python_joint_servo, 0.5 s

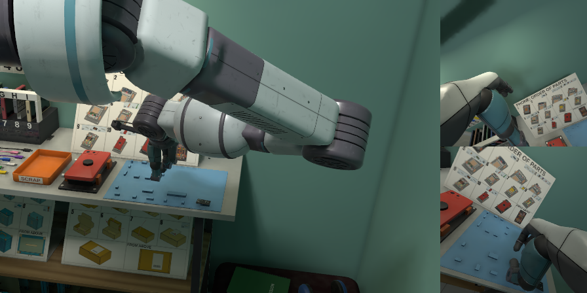R joints 47 59 -70 124 15 -76 84, 532 -236 64, 0 -1 -100, 97 -23 1, 9, tips 24 37 133, 26 79 135, 9 54 93. L joints 88 23 -55 101 47 -105 58, 726 -4 509, 0 -1 -100, -100 0 0, 119, tips 22 14 152, 30 -130 154, 6 -130 154. Torso joints 552. Camera -634 -375 707, 91 -1 -42, 2 -100 7
right.servo_j([0.819, 1.026, -1.225, 2.170, 0.269, -1.326, 1.460])
right.gripper.move(0.009)
right.move_thumb(0.024, 0.037, 0.133)
right.move_index(0.026, 0.079, 0.135)
right.move_middle(0.009, 0.054, 0.093)
left.servo_j([1.543, 0.401, -0.965, 1.763, 0.824, -1.831, 1.013])
left.gripper.move(0.119)
left.move_thumb(0.022, 0.014, 0.152)
left.move_index(0.030, -0.130, 0.154)
left.move_middle(0.006, -0.130, 0.154)
torso.move(0.552)

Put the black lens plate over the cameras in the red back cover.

right.servo_j([0.760, 1.255, -1.218, 2.180, 0.285, -1.146, 1.521])
left.servo_j([1.543, 0.400, -0.965, 1.762, 0.824, -1.831, 1.012])
